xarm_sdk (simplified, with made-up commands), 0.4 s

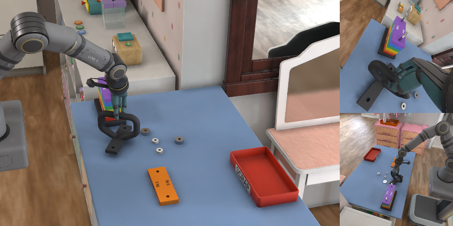R 475 71 112, -13 -22 -97, 49 84 -25, 14, tips 12 26 104, 20 52 106, 5 53 105. Base. Camera 202 -1485 1081, 24 82 -52, 96 -27 2
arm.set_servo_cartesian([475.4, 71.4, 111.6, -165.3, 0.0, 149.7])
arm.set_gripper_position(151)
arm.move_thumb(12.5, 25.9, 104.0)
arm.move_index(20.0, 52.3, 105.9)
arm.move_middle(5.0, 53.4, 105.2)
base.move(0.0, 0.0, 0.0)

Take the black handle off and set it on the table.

arm.set_servo_cartesian([475.0, 72.1, 95.5, -165.4, 0.2, 149.7])
arm.set_gripper_position(183)
arm.move_thumb(12.7, 24.2, 104.1)
arm.move_index(20.1, 54.3, 105.9)
arm.move_middle(5.1, 55.6, 105.2)
base.move(0.0, 0.1, 0.0)
